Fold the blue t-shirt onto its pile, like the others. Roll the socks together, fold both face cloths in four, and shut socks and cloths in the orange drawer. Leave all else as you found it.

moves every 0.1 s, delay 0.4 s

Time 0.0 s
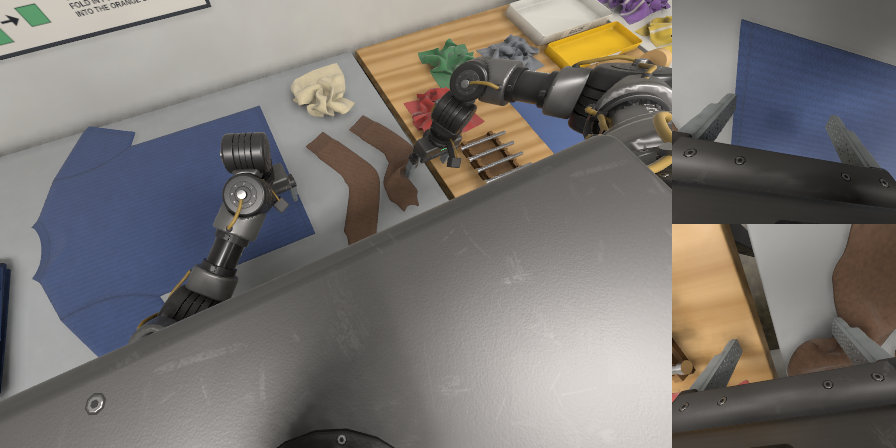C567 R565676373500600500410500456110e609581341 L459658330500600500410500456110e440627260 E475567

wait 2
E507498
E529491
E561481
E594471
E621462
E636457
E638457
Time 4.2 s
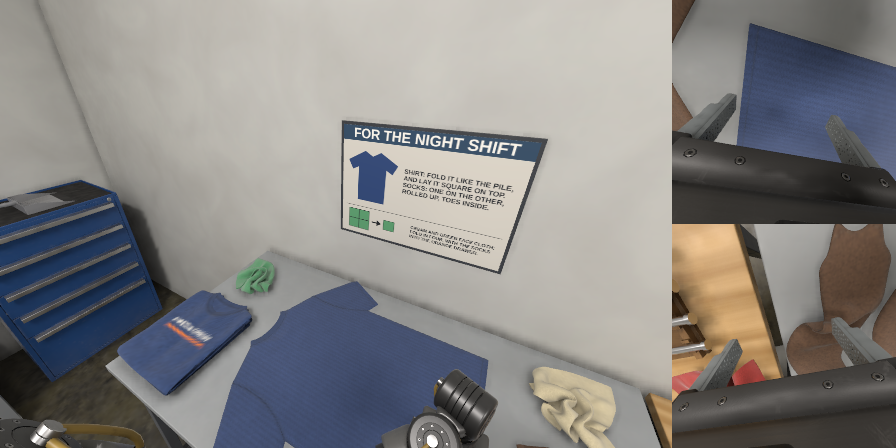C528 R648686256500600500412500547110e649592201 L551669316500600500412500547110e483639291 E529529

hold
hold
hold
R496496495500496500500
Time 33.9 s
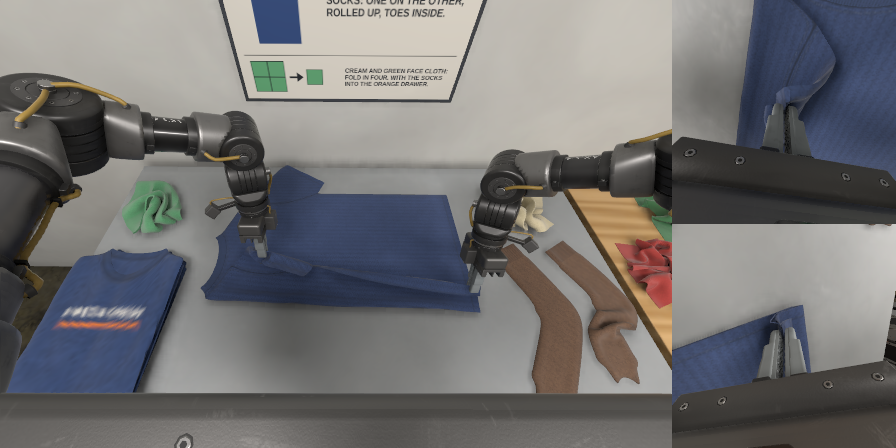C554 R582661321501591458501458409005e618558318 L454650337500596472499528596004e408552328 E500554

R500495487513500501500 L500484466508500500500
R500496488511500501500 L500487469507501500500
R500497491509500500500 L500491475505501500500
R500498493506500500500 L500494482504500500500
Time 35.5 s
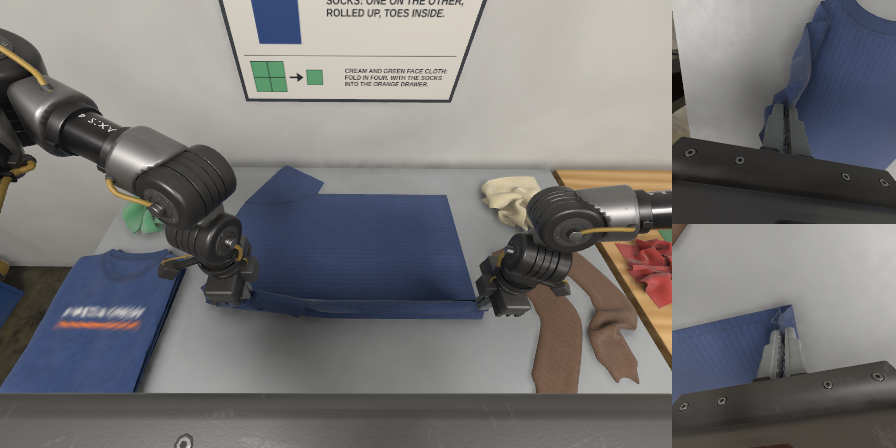C554 R582656310500600500501500400005e635556304 L455633305500600500499500600004e404539327 E500554

R500503511490500500500 L500512523492500500500
R500505513487500500500 L500516528491500500500
R500506513486500499500 L500518529490500499500
R500506511487500499500 L500518528490500499500
R500505510487500500500 L500519526490500500500e512509505
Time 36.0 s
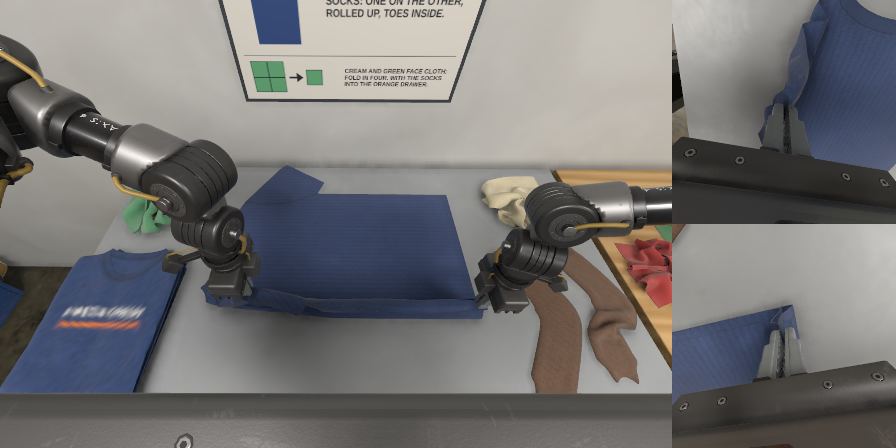C554 R582656311500600497501497400005e633555306 L454634308500600498499502600004e402541326 E500554

R500506510487500500500e477503518 L501520525491500500500e518510507
R500507510487500500500 L501521524492500500500
R500507510486500499500 L500523524491500500500
R500508508486500499500 L500525523491500500500
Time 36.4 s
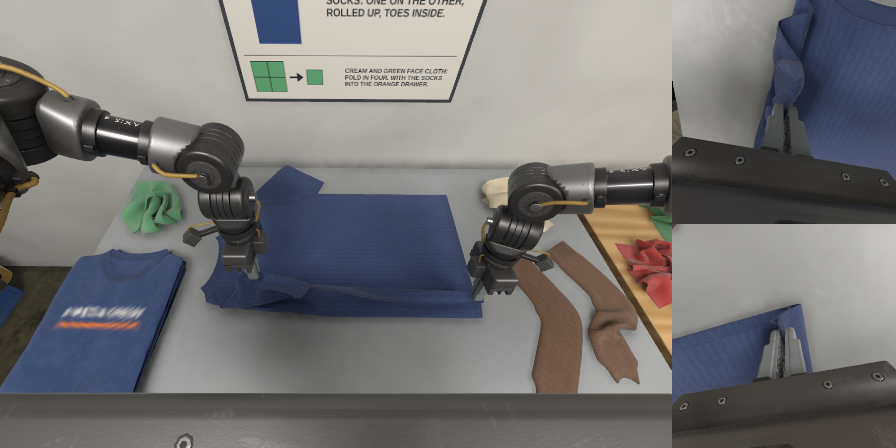C554 R582659316501597476501476403005e626556312 L454643321501598481499519598004e401547325 E500554

R500508507487500500500 L501525522492500500500
R501508506489500500500 L500524518493500500500
R501508505490500500500 L500522515494500500500
R500506504492500499500 L500517512496500500500
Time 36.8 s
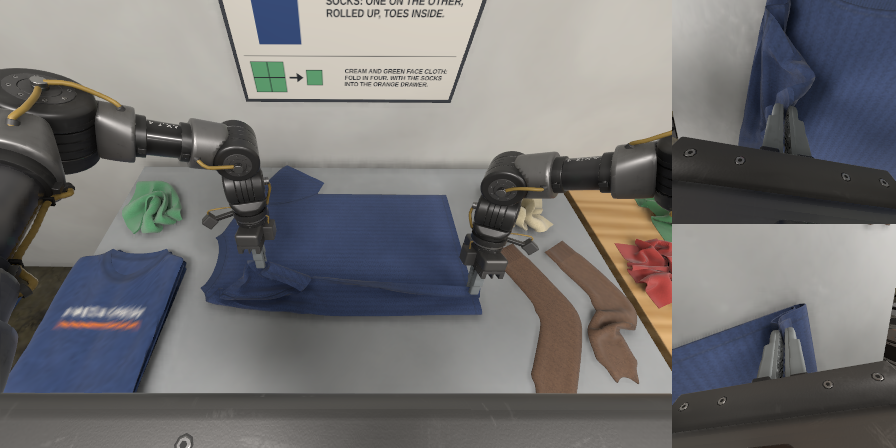C554 R582662321501590456501456410005e615559320 L454652332501594467500533594004e410553329 E500554

R499504503494500499500 L500512509497500500500
L500507504
L500502501
R501500499
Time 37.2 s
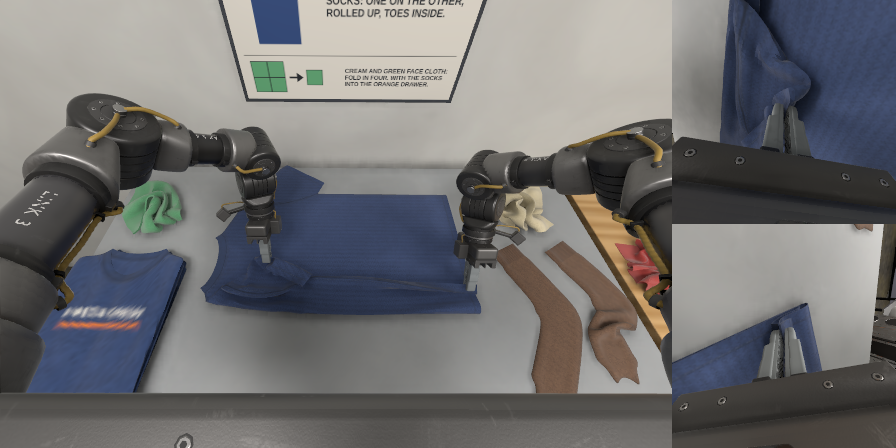C554 R582665323501581442500442419005e601565325 L454662339501590456500544590004e424562330 E500554

hold
hold
hold
R500500502505500500500 L500501505502500500500
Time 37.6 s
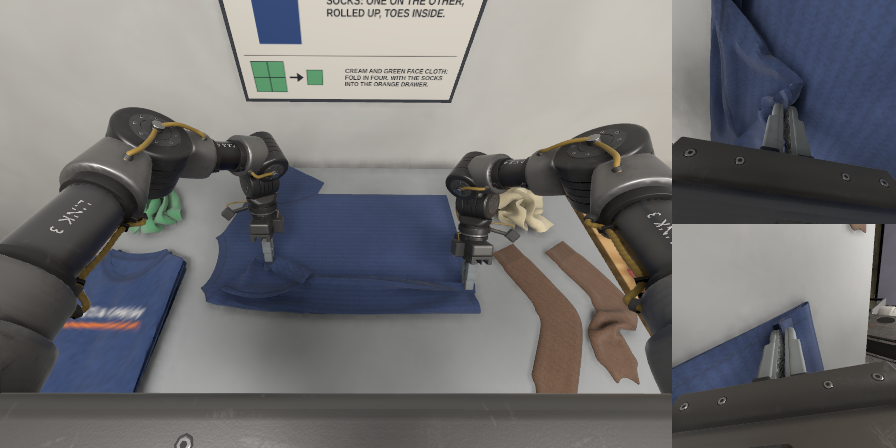C554 R582666324502577436500436423005e595568327 L455666342501588453500547588004e431566330 E500554

R501501503511500500500 L499501510504499500500
R501501504515500501500 L500502510508500500500
R500501504518500501517 L500502507512500500518
R500501503519500500500 L499501506514500500500
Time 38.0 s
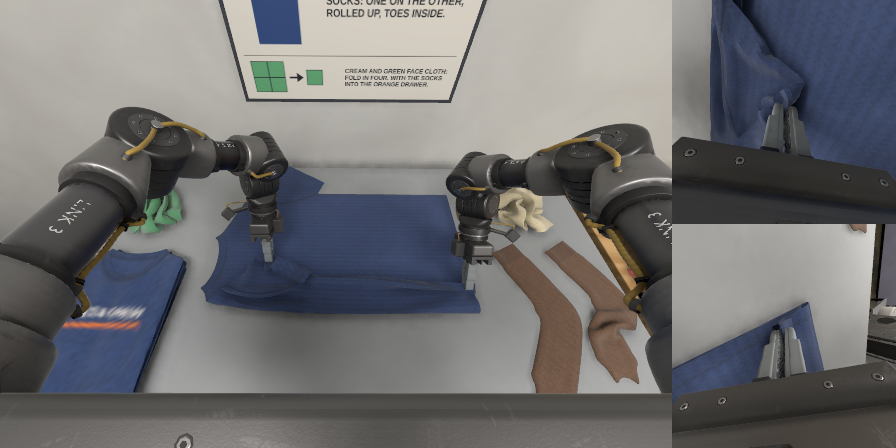C554 R582667324502577436500436423005e595568327 L455666342501588453500547588004e431566330 E500554

R499501503519500500529 L499501506514500500532
R499501505518500501500 L500501507514500500500
R500501507518500501507 L500501508514500500520
R500501510517500500500e517496488 L501501512514500500500
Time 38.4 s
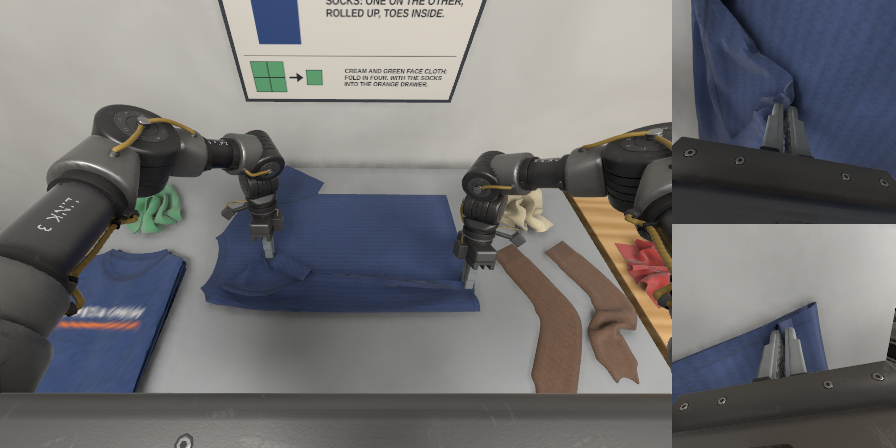C554 R582667326501589454501454411007e609564322 L454667346501593463500537593004e425565330 E500554

R500501513516500500500e511496492 L501501515513499500500
R500500517512500501500 L500500518510500500500
R500500521508500501500 L500500521506500500500
R500500523504500500500 L500501524503500500500
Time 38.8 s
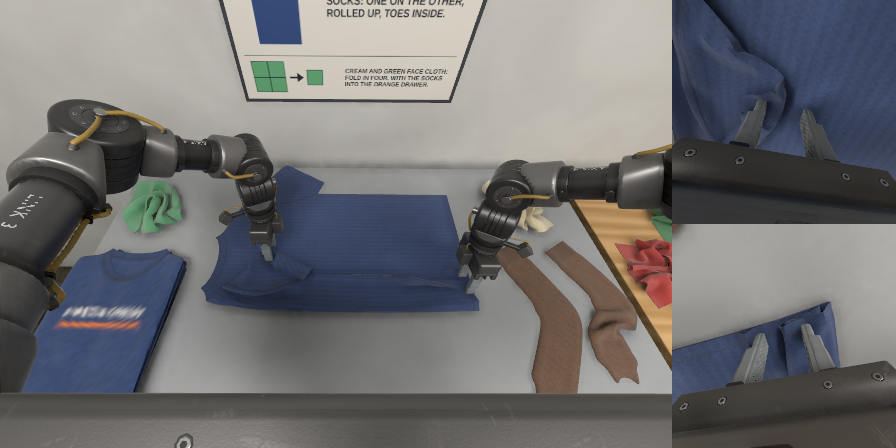C554 R582667328501597477501477403042e621561315 L454667349500598481500519598042e416562329 E500554

R500500523 L501500525
R500499522 L500499524e516498503
R501496520 L500496522
R501487520 L500487518
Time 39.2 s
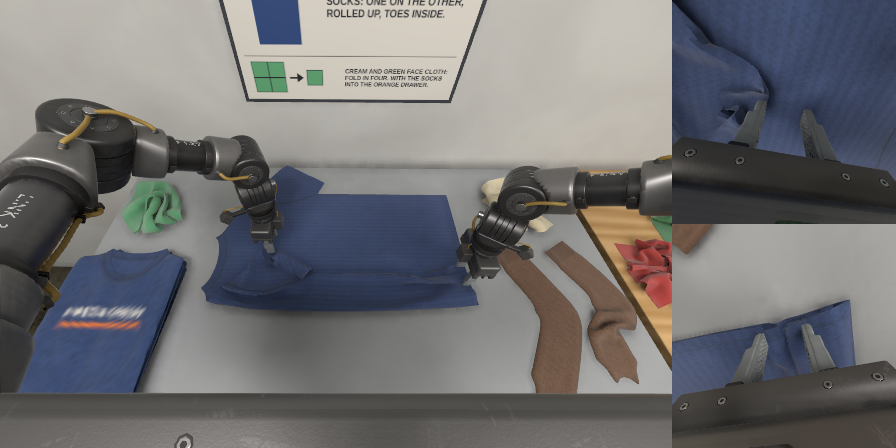C554 R582668334500600497501497400042e624560313 L454668356500600498499502600042e414562329 E500554

R500479520 L501478514501500500500
R499472520 L500471509505500500500
R500470519 L500471504509500500500
R500479512 L499480501
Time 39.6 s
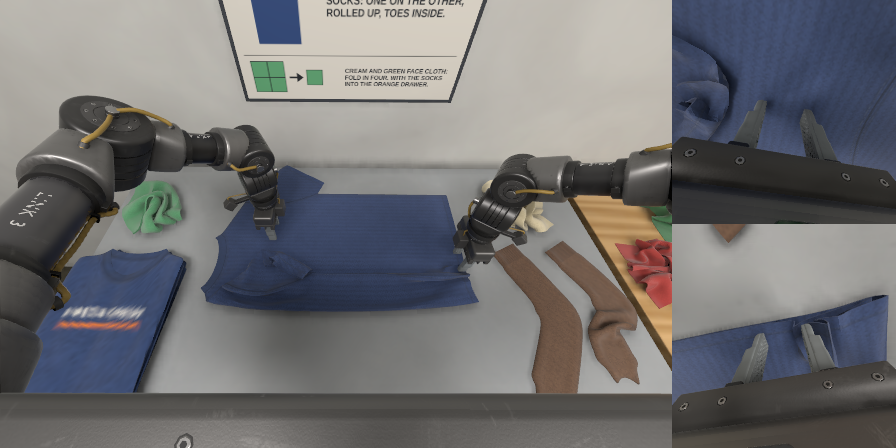C554 R582667345500600499501499400042e621560316 L454667367500600499499501600042e421561330 E500554

R500493504 L499493500502500500500
hold
hold
hold
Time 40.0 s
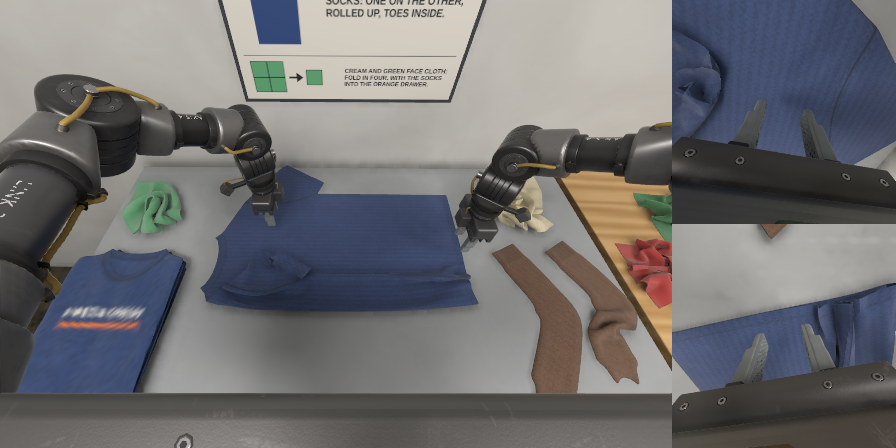C554 R582656354500600499501499400042e618553318 L454656372500600507499493600042e417554330 E500554

L500500499
R499499499
R500499499 L500500499
hold
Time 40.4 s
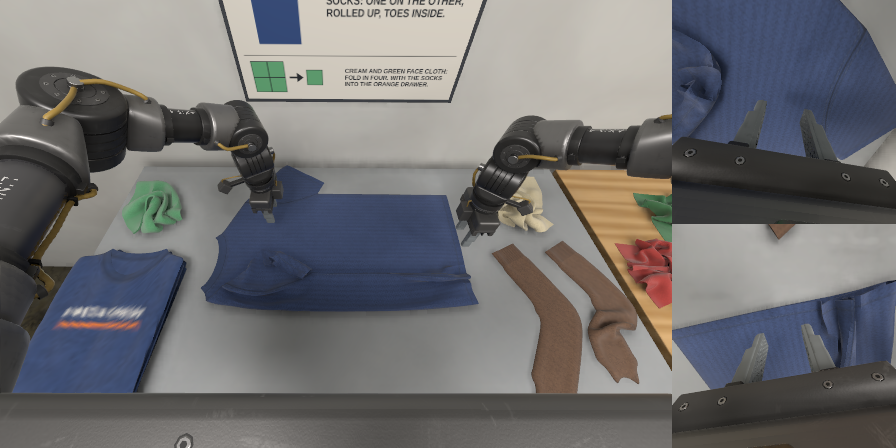C554 R582654355500600499501499400042e618552318 L454654372500600508499492600042e416553330 E500554

hold
hold
hold
R499498502 L500497501501504501500
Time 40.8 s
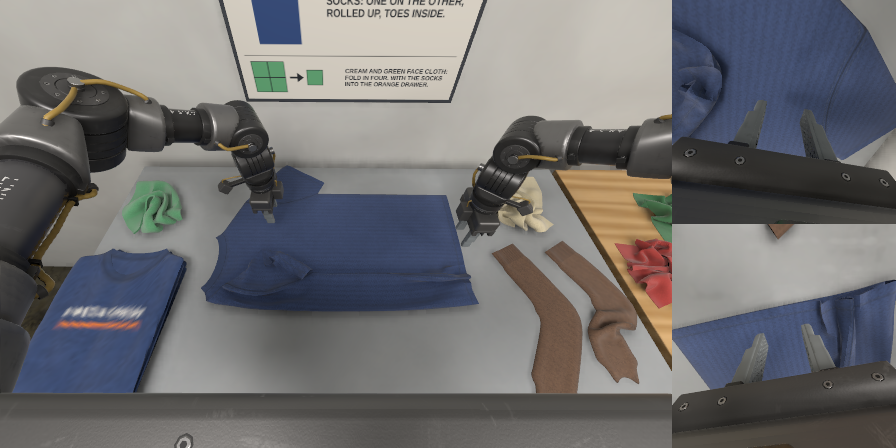C554 R582654355500600499501499400042e618552318 L455654372500600508499492600042e416553330 E500554

R500497504 L500493504503508502500
R500496507 L500490506505512503500
R500495508e495494503 L500488507505516504500
R500494509501500500500 L500487509505517504500
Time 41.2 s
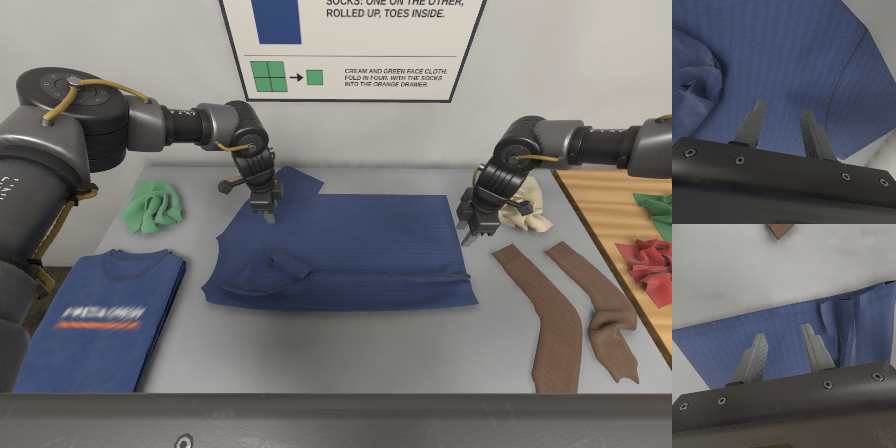C554 R582654355500600499501499400042e618552318 L454654372500600509500491600042e416553330 E500554

R500493509 L500487510506517504500
R500494509 L500489509506517504500
R500494509 L501490511506517504500e496495499
R500494509 L501491511506517504500e496496499
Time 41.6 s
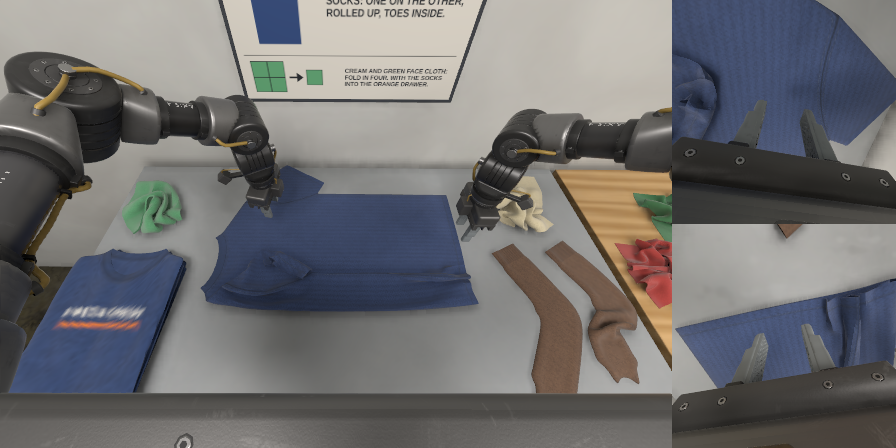C554 R582652358500600500501500400042e617551319 L454649375497599516521485597042e417549330 E500554

R500494509 L501492511506517504500e497494499
R500494509 L501492512506517504500e497495499
R501494509 L501493512505517504500e495501499
R501494509 L500494512505516505500
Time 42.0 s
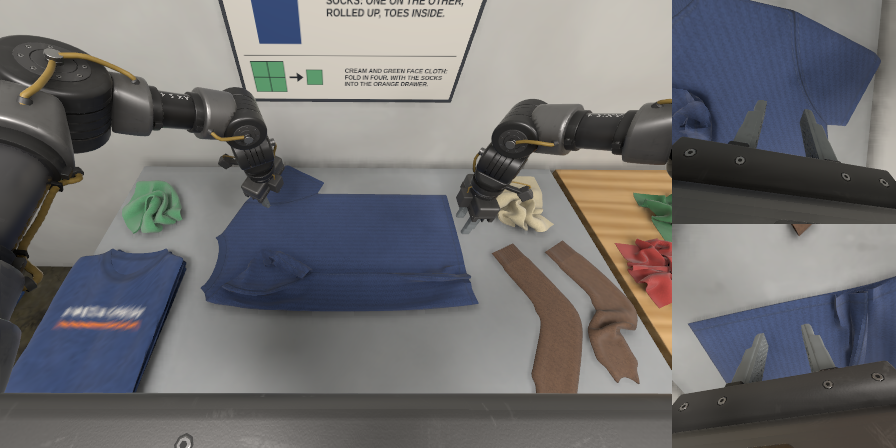C554 R582649362500600500501500400042e615549320 L455645379497597525546479586042e416544330 E500554

R500494510 L500496513506516506500
R499494509 L501496513506516507500
R500494509 L501496514505516508500
R501494509 L501496515505515508500e505501501
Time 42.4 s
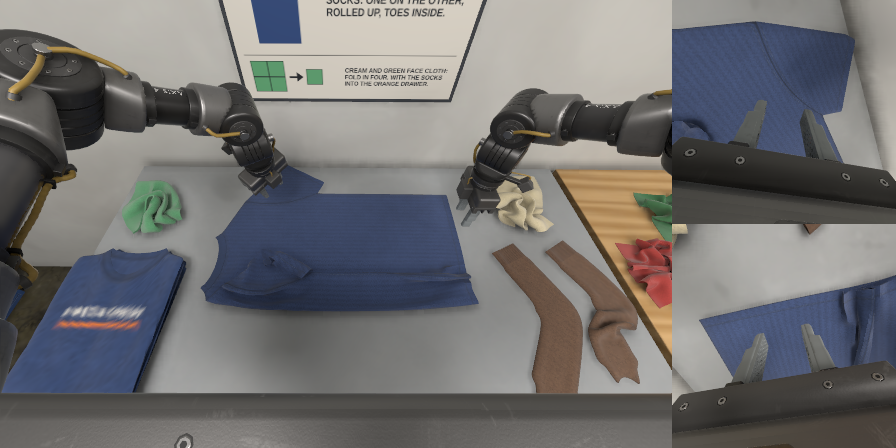C554 R582647366500600500501500400042e613547322 L455641384498594534568477569042e415543330 E500554

R501494509 L501496515506515508503e502504501
R500494509 L501497515506516508500e501505501
R499494509500500500497 L502497516506516508500e500508501
R500494509 L502498517506515507500
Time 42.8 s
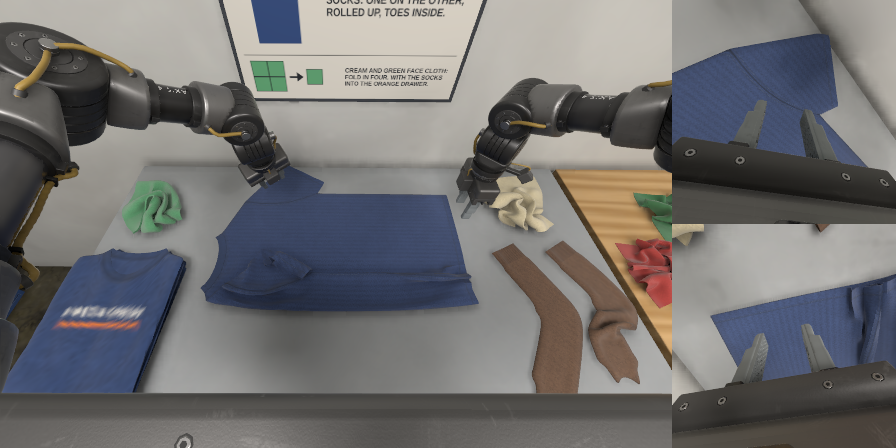C554 R582644370500600500501500400042e610546323 L455640391497591542585481549042e417542330 E500554

R501494509 L501498518505515507500
R500495508 L502498515505514507500e502502500
R500496507 L501497514505512506500e498506500
R500496505 L500499511503509505500e499507500
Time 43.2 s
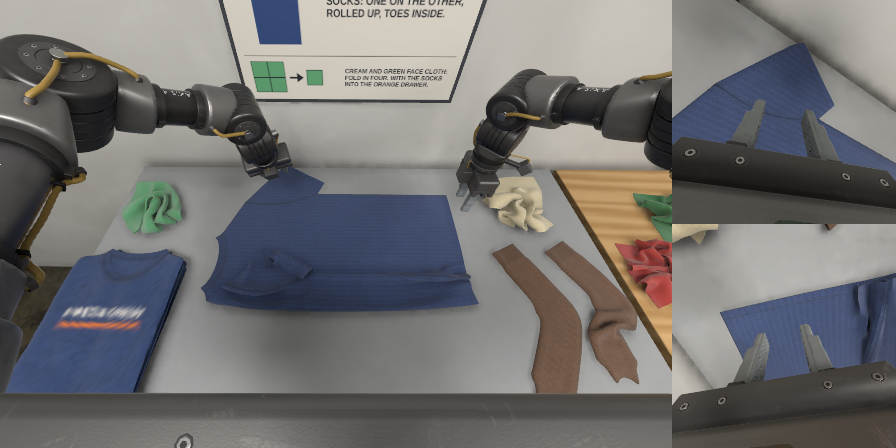C554 R582642374500600500501500400039e607545324 L456639398497587550596489526045e417544330 E500554

R500496504 L500499508503507503500e499502500
L501500503502504502500
L500499501
hold
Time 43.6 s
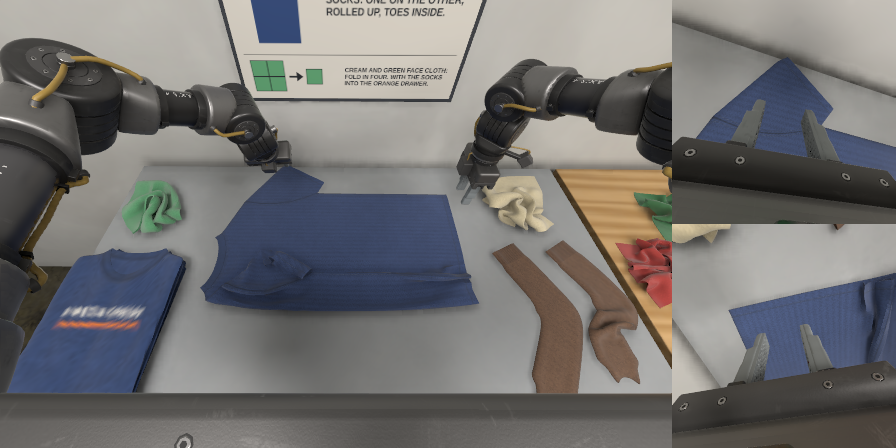C554 R582639377500600500501500400039e604544326 L456637404499583556600498506045e418545331 E500554

hold
L500500500
hold
hold
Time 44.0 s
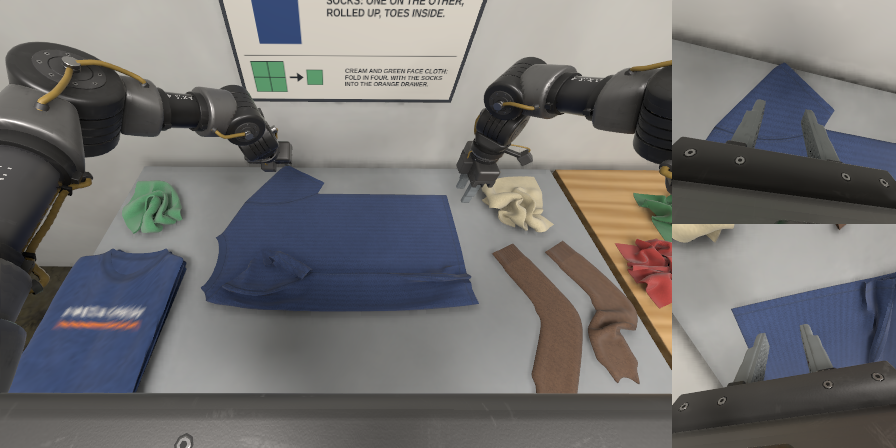C554 R582639378500600500501500400039e604544326 L456638406499582558600500501045e418546331 E500554

L500500500
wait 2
B504500500
B515500500
B528500500
R500503504500500500500 B534500500
B531500500
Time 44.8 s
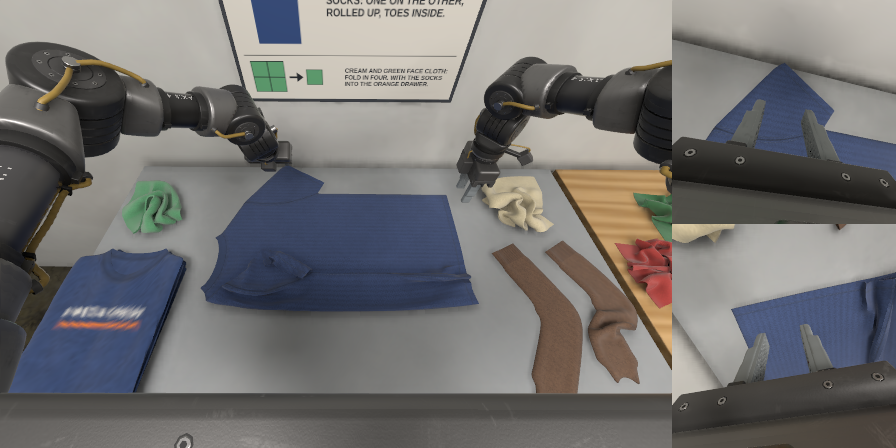C554 R582639378500600500501500400039e604544326 L456638406499582558600500501045e418546331 E500554

R499501501 B519500500
hold
hold
L500492488
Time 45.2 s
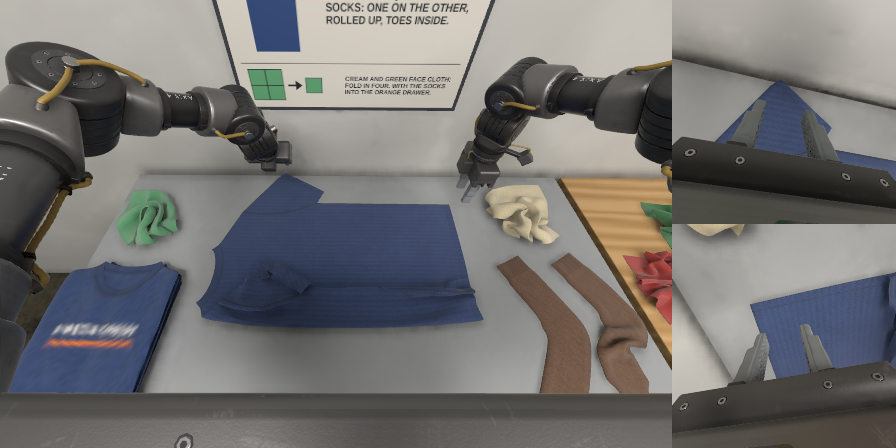C554 R582639378500600500501500400039e604544324 L456638406499582558600500501045e418546328 E500554

R501496490
hold
hold
hold
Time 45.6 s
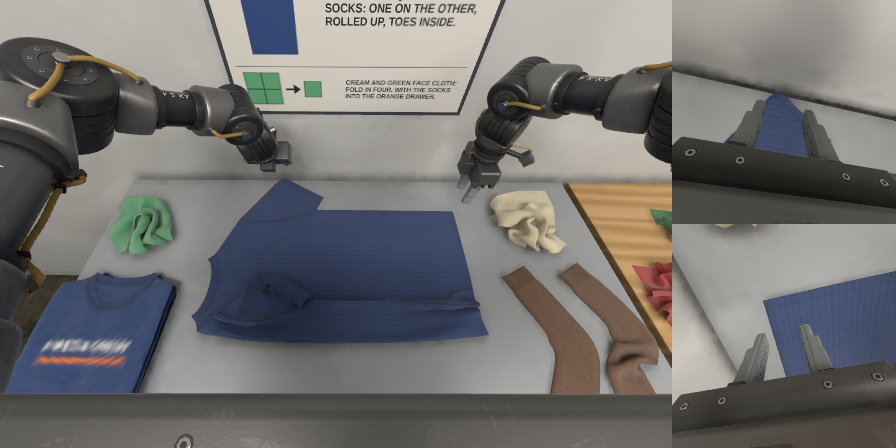C555 R582640375500600500501500400039e606543319 L456639402499582557600500501045e417545324 E500554

hold
hold
R500496495 L500495495
R500500496 L500499496
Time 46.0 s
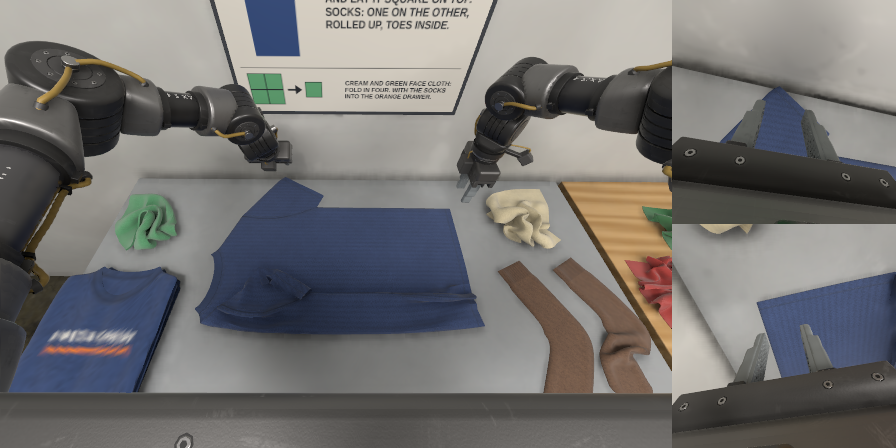C554 R582638379500600501501501400039e604544328 L456637407499581558600500501045e418546333 E500554

R500509500e500509499 L500510500e500510500
R500519503e501517500 L500520503e500518500
R500525502e500523500 L500525502e500522500
R500523500e499522500 L500523500e501522501
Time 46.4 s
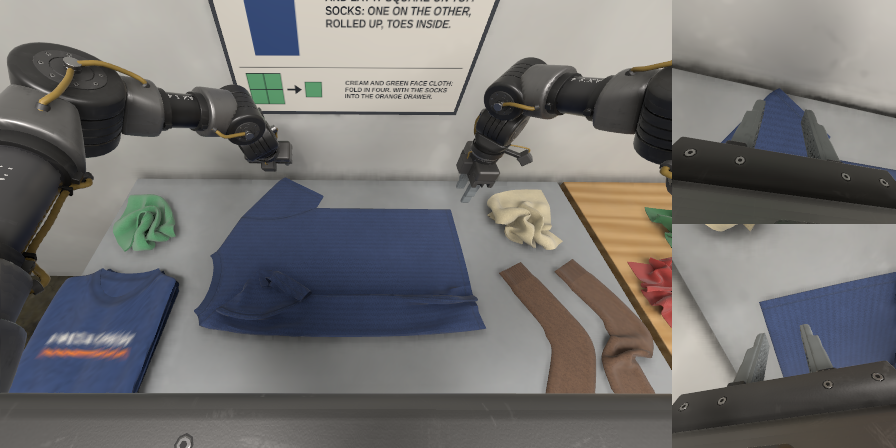C554 R582639379500600501501501400039e604544326 L456638406499582558600500501045e418547331 E500554

R500520498e499521500 L500520498e501522500
R500521499e500522500 L500521498e500522500
R499522500e500523500 L500522500e500523500
R499520501e500520500 L500520501e500520500
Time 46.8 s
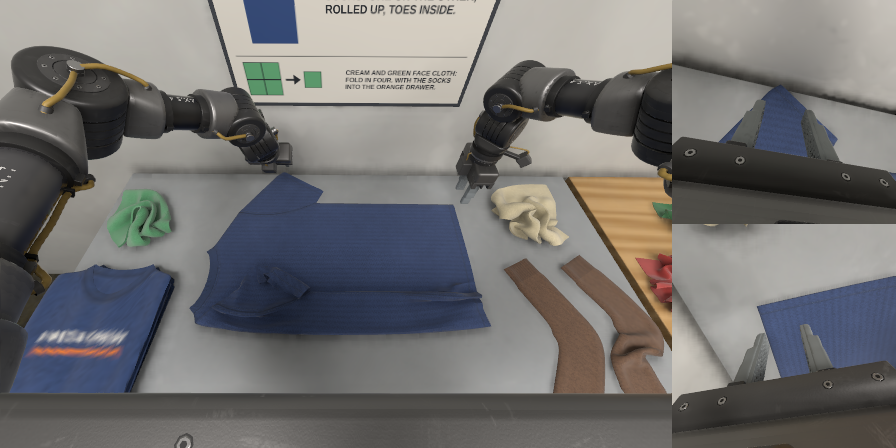C554 R582641378500600500501500400039e604544325 L456640406499582558600500501045e419547330 E500554

R500513500e501514499 L499512500e498513500
L500504499
hold
hold
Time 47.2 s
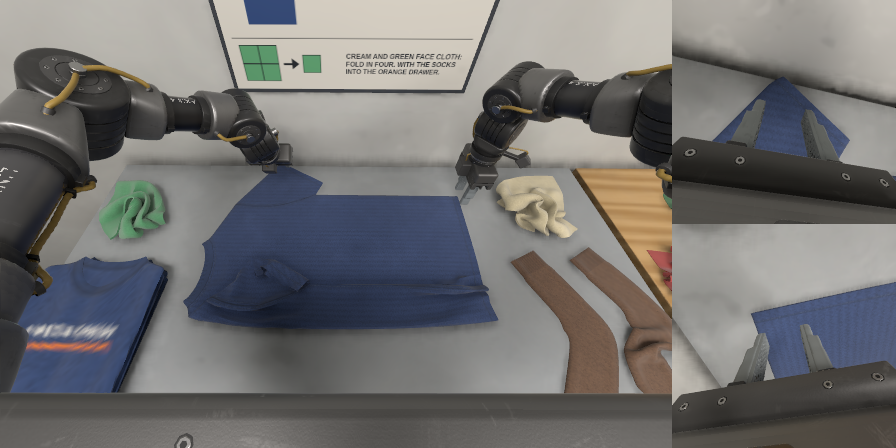C554 R582641378500600501501501400039e604544326 L456640406499582558600500501045e419547331 E500554

R500501500
hold
R501502503500500500495 L499502501
R501505510 L498507501
